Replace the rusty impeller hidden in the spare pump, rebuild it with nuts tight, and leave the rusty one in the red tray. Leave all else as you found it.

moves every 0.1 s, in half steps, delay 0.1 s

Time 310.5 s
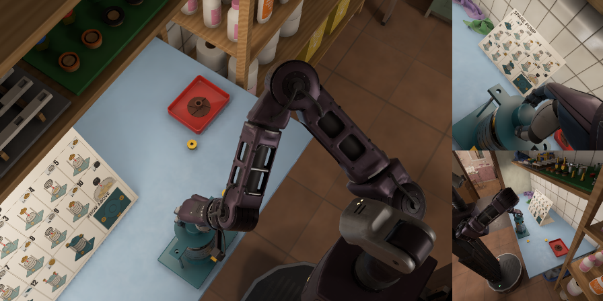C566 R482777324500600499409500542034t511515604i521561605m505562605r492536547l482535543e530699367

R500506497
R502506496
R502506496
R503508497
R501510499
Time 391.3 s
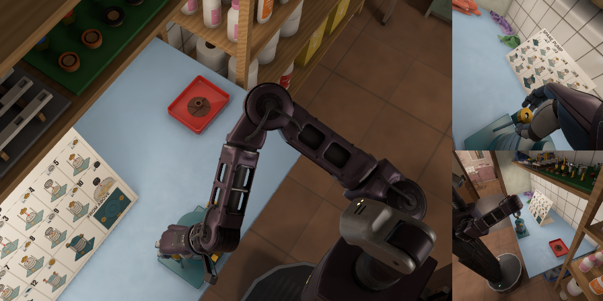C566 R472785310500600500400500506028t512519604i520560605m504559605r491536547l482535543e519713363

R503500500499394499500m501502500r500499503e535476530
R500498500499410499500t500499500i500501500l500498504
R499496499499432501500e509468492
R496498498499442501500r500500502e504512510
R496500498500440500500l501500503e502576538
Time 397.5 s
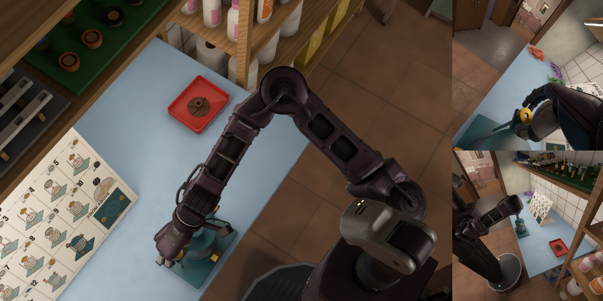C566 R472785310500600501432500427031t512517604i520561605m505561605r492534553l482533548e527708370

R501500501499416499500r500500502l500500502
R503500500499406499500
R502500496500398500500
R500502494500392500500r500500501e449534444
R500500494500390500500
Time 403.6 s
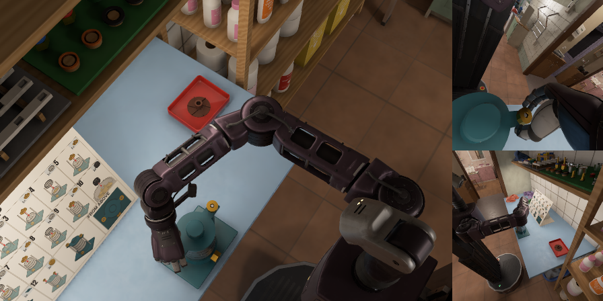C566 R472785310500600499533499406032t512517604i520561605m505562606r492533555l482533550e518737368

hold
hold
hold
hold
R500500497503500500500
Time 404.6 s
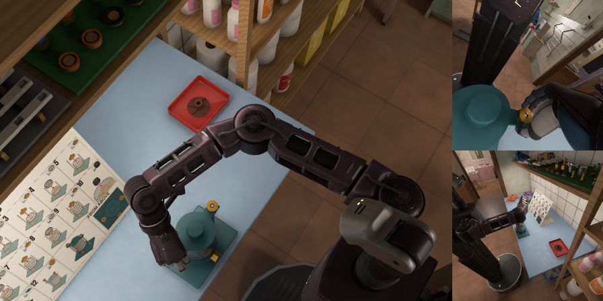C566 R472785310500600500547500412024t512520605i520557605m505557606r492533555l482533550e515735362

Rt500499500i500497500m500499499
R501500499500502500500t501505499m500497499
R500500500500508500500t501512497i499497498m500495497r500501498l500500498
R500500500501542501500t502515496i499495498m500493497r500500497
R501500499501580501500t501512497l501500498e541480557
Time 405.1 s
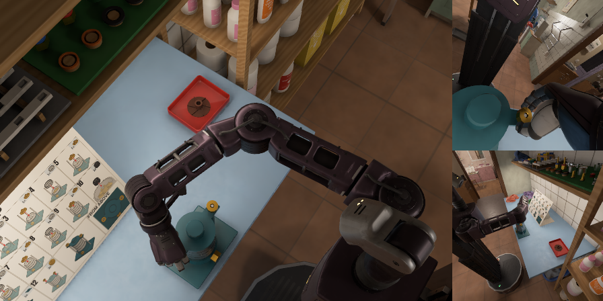C566 R472785310500600500542500409022t512522604i520556605m506556605r492534554l482533549e515735363

R501500499500602500500t501509498i499496499m499495498r500500498l501500498
R501500499499608501500t501510498i499495499m499494498r500500498e550442552
R500498497499600501500t502512497i499494499r500500498l500500498
R500498497499588501500m500493498r500500498l500500498
R499500499499578501500r500500498
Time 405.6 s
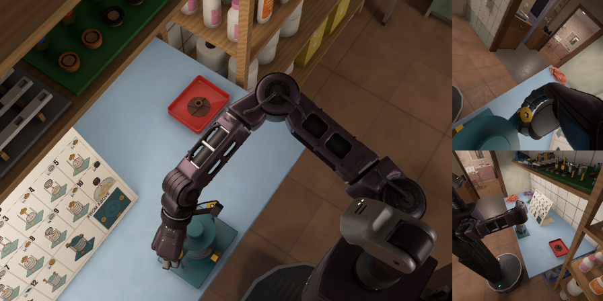C566 R472785310500600501458501409021t512522604i520556605m505556605r492533551l482533546e525724375

R500500497500564500500r500500498l500500498
R501500499500556500500r500501498l500501498e497424457
R503500497499552499500t501510497i499495498m500495498e499488493
R501500499499554499500t501509498i499496499e500542524
R500500500500574500500t503510498i499495499m500494498r500501499l500501499e492564524
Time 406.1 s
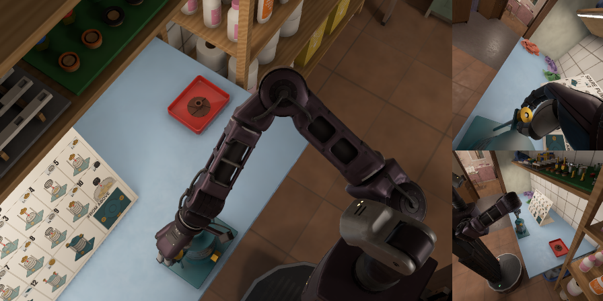C566 R472785310500600500418501443021t511522604i520555605m505556605r492534548l482534543e526705368

R499500499501596501500t503511498m500493498
R499500499501608501500t503511497i498493498
R500500497501610501500t502512497r499501499e452496435
R500500497501610501500
R499500499501606501500e455482411
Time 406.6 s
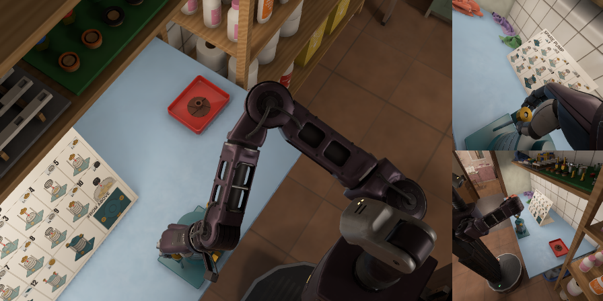C566 R472785310500600500403500523021t513522604i520556605m505556605r492535547l482535543e520714365

R500500500501574501500
Re488486465
R500498500501508499500
Rt502509498i500497499m500496499
hold
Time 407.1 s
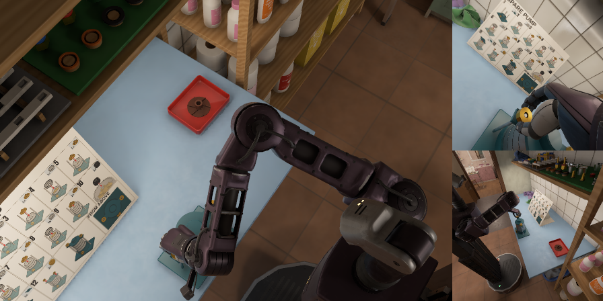C566 R472785310499600500421499561021t512522604i520555605m505556605r491536547l482535543e514711352

R501500499t501505499i500498500m500498499
R501500499500498500500t500501500i499499500m500499500
R500500497499476499500t500498500i499502500m500502500e507512523
R500500497499438499500t500496500i499504500m500504500
R501500499500406500500t500496500i500504500
R503498500500394500500i500502500
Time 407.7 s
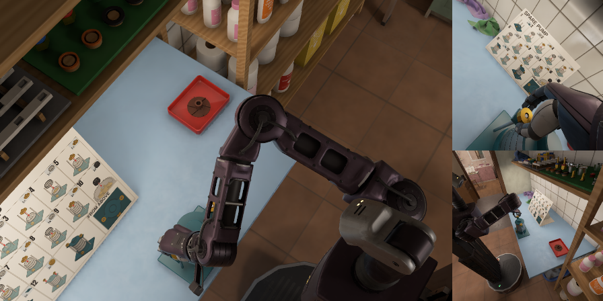C566 R472785310500600500407500536027t512519605i519559605m505559606r491536547l482535543e516713357

R501498499500392500500i500501500m500502500r500498502l500499501
R501500499500392500500r500498505l500498504e541488546
R501500499499400499500i500501500r500499504l500499503
R501498499499420499500r500500506l501499505
R497496497499436501500e506482497
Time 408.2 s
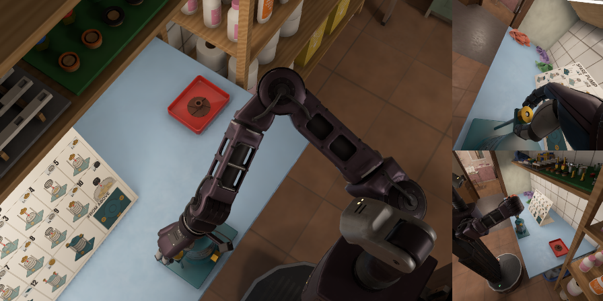C566 R473786310501600501414501448032t512517605i519561605m505561606r491534551l481533546e526710370

R496498498499444501500l501500503e503528519
R496500498499440501500r500500502e503590543
R500500500500426500500l500500501e502626544
R501500501500414500500
R501500499500402500500
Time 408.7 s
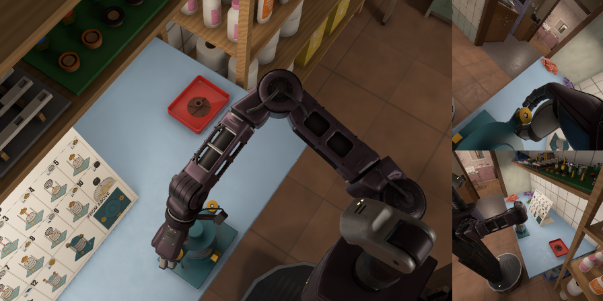C566 R472785310500600501457501410032t512517605i519561605m505561606r491534555l482533550e527722376

R500500494500396500500e457556458
R500500494500392500500e447520438
R500500494500398500500
R502500496500432500500
Re482468471
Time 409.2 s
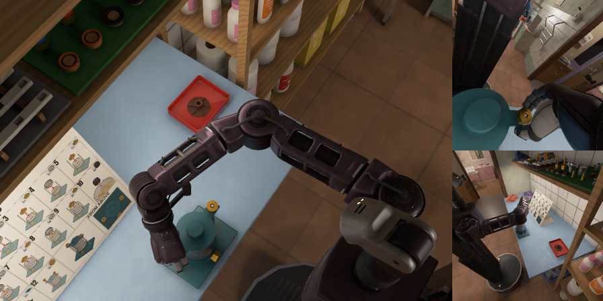C566 R472785310500600499542499409032t512517605i519561605m505561606r491534555l482533550e517736365

Re494462487
hold
R500500497503500500500
hold
hold
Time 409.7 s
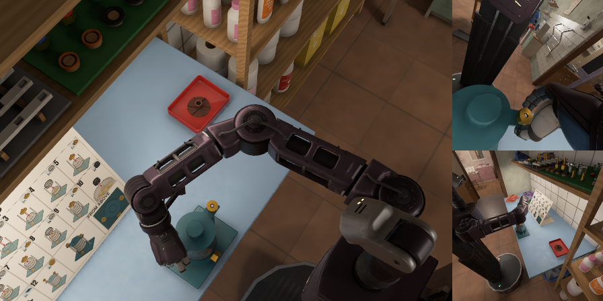C566 R472785310500600500547500412032t512517605i519561605m505561606r491534555l482533550e515736362

hold
hold
Rt500502500i501499500m500498500e500492503
Rt500506500i501495500m500494500
Ri500495500
Rt500505500i500495500m500494500
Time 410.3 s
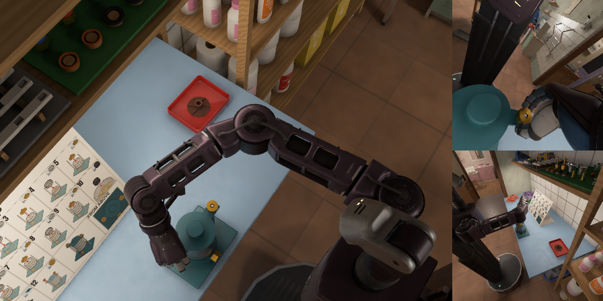C566 R472785310500600500547500412026t512520605i520558605m505558606r491534555l482533550e515735362

R501500499500502500500t501500500i500495500
R501500499500504500500t500502499i500499500m500498499
R500500500500512500500t501508498i499498499m500496498r500500499
R500500500501546501500t501514496i499496498m500494497r500500497l500500498
R500500500501582501500t502515496i499494498m500492497l501500498e541480557
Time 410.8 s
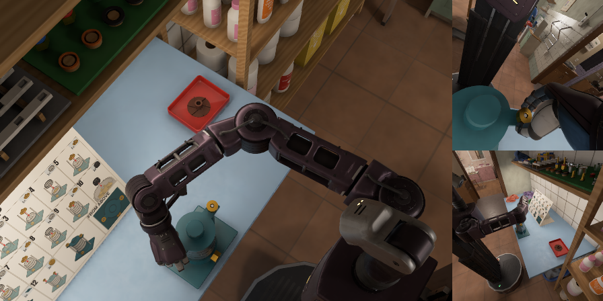C566 R472785310500600500540500408022t512521604i520556605m506556606r491534555l482533550e515735363

R501500499500604500500
R501500499499608501500r500500498l501501498e547440549
R501498499499598501500i499493498r500500498
R500498497499584501500r500500498l500500498
R500500497500576500500
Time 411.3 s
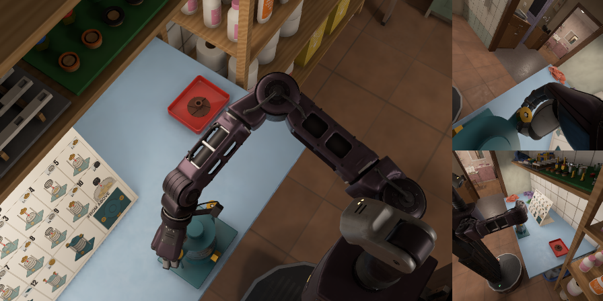C566 R472785310500600501457501410021t512522604i520556605m506556605r492534551l482534546e525724375

R501500499500566500500r500500498l500500498e500390449
R503500497500556500500e499434463
R503500497500552500500e500498500
R503500497500558500500r500501498l500501499e499552528
R501500499500580500500
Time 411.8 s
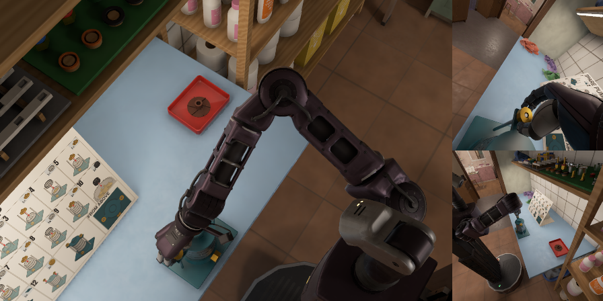C566 R472786310500600501417501444021t511522604i521555605m506556606r492534549l482534544e526706369

R500500497500600500500
R500498497500610503500e460518458
R500498497501610501500e453494432
R500500497501610501500
R500500497501600501500e458482414
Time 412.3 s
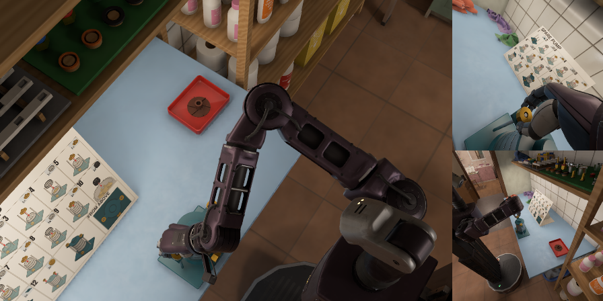C566 R472785310500600500404500528021t512522604i521555605m506556605r492535548l482535544e519714364

R500498497503562500500
R500498497501526499500t504513497m499492497r500501499l500501499
hold
hold
R501498499501498499500t503510498i499496499m500495498
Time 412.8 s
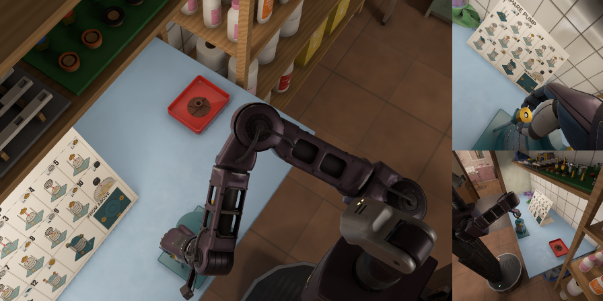C566 R472785310500600500421500561021t512522604i520555605m505555605r492535547l481535543e514712352

R500498497501488499500t500503500i500499500m500499500
R500498497500454500500t499499500i500501500m500502500e516520545
R500498497500416500500t499497500i500503500m500504500
R501500499500396500500t499496500i500504500m500504500
R503500500500392500500
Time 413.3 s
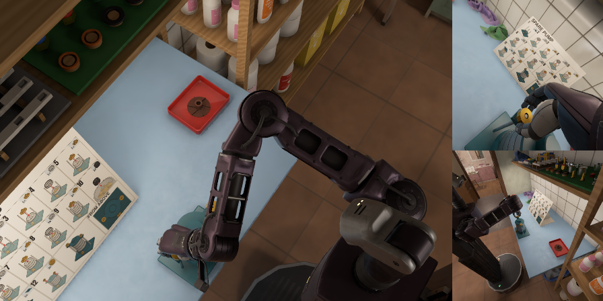C566 R472785310500600500403500525026t512519605i520557605m505558606r492535547l481535543e517714360

R503500500499390499500t500499500m500503500r500500501l500499502
R501500499499394499500t501500500i500501500r500497503l500499503e536480534
R500500500500410500500i500501500r500499505l501498504
R499498499499428501500r500499503l501498503e509476498
R497498497499438501500i499501500r500500502l501498503e505522514
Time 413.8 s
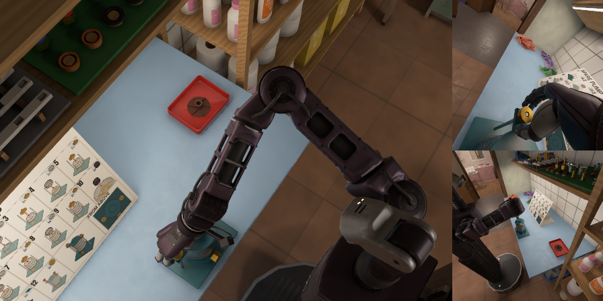C566 R473786310500600501419501441031t512517605i521560605m505562606r492534551l482534546e526712371

R496498498500436500500r500500502
R499500501501428499500
R501500499500420500500r500500502l500500501
R502500496499410499500r500500502l500500501
R502500496499398499500
